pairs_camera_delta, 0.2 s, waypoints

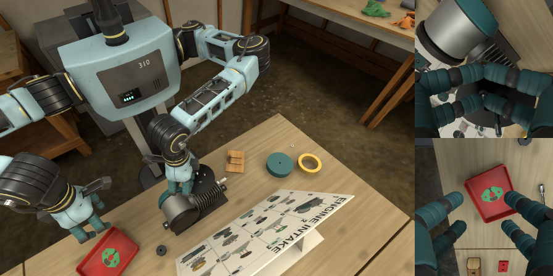R -274 200 510, 7 60 79, 54 64 -54, 41, tips 18 -29 131, 19 29 131, -19 28 131, -19 -29 131. L -62 127 595, 7 61 79, 15 -79 59, 0, tips 19 6 109, 19 -6 109, -19 -9 110, -19 8 110. Base. Camera 723, -7 -60 -79

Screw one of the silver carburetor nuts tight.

R: position x=+0 y=+0 z=+0 rotation rx=-0.4 ry=+0.1 rz=+0.0 grip=-1 thumb thumb_x=+0 thumb_y=+0 thumb_z=+0 index index_x=+0 index_y=-1 index_z=-1 middle middle_x=+0 middle_y=+0 middle_z=+0 ring ring_x=+0 ring_y=+0 ring_z=+0 | L: position x=+2 y=-4 z=+5 rotation rx=+1.6 ry=+12.0 rz=+16.4 thumb thumb_x=+0 thumb_y=-1 thumb_z=-1 index index_x=+0 index_y=+2 index_z=-1 middle middle_x=+0 middle_y=+4 middle_z=-2 ring ring_x=+0 ring_y=-4 ring_z=-2 | base forward=+1 left=+0 turn_left=+0.0
